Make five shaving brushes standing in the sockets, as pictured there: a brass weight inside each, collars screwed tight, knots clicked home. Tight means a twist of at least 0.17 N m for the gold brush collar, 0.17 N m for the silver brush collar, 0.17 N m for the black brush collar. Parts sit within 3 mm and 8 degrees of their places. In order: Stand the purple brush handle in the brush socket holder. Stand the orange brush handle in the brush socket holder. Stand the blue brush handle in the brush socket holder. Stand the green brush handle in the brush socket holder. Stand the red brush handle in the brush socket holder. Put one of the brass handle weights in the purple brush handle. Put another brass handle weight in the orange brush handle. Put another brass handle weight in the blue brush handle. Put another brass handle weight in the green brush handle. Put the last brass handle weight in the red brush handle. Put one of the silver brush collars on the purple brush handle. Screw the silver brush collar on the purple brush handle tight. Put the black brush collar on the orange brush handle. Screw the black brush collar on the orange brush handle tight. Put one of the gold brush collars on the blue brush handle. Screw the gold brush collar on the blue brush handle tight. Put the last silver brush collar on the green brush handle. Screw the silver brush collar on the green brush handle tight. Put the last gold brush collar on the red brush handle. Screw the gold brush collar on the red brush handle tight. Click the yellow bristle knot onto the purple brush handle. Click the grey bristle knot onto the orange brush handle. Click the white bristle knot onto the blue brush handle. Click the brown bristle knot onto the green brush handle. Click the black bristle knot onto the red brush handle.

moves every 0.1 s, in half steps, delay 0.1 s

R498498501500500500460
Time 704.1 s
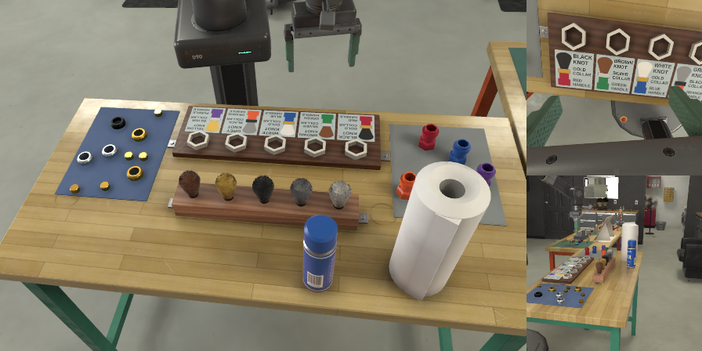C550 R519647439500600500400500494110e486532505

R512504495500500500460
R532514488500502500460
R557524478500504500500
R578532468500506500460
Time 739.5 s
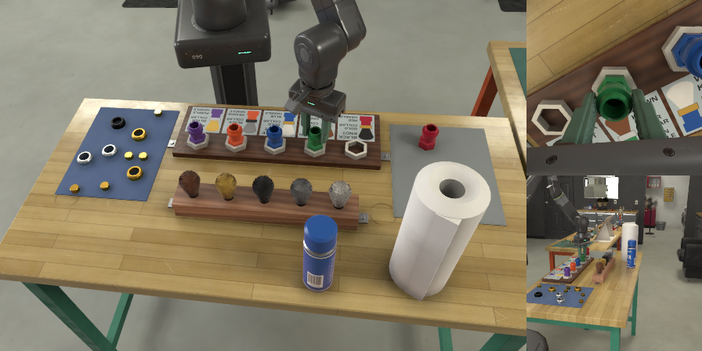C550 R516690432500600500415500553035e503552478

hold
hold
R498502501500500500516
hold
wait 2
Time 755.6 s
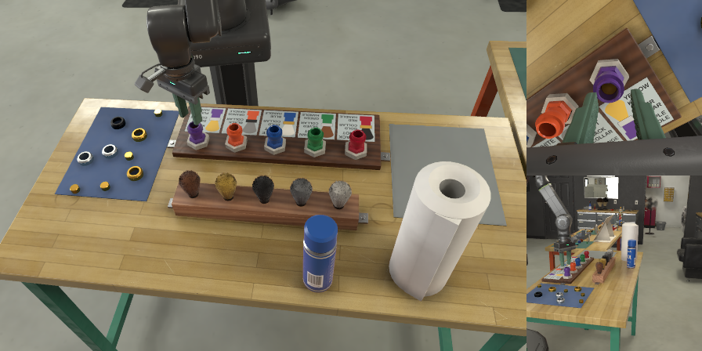C550 R445681444500600500420500560033e460539481

R444520558500472500500
R439530564500470500500
R438534566500468500500
R438536563500466500500
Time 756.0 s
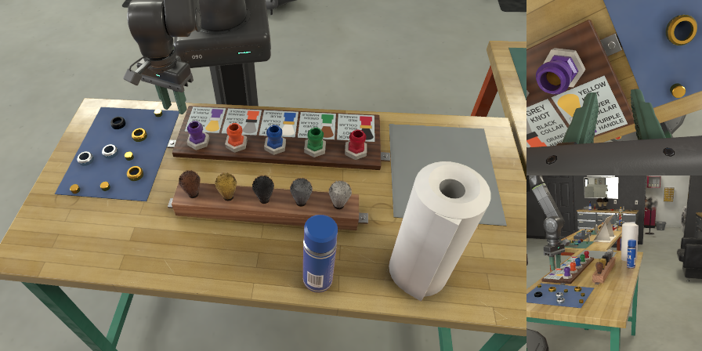C550 R434684456501600500409501542033e452539481

R441536560500468503500
R450532553500474503500
R465524540500480500500
R480514522500488500500
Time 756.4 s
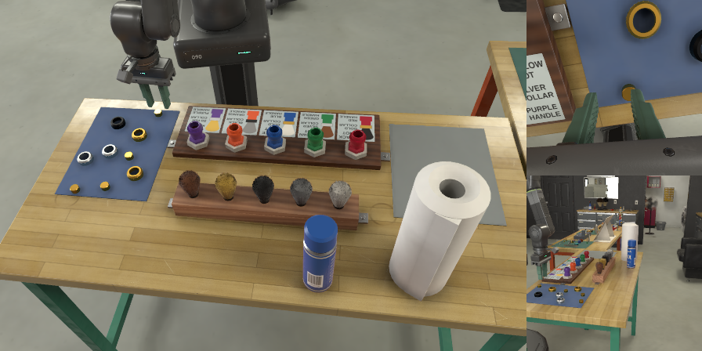C550 R420693469500600499402501518033e438544476

R493504511
R500500503501498502500
R501498502
hold
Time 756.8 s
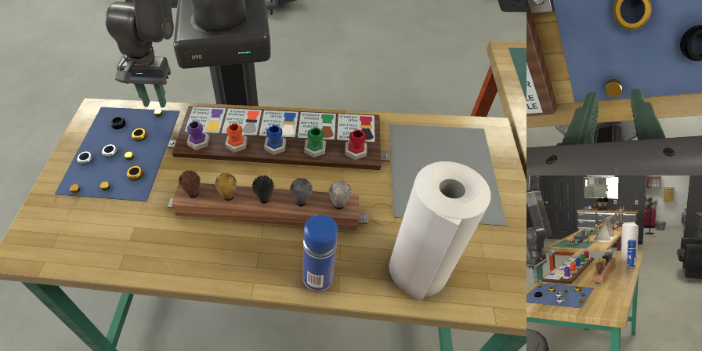C550 R418694471500600500401500514033e437545476

R501508502
R501524502
R503532500
R502528499
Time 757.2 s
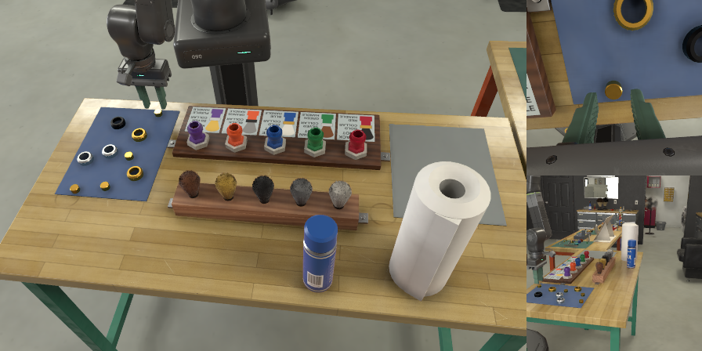C550 R418697471500600500401500514033e436547473

R500518500500500500481
hold
R501502502
R501500502
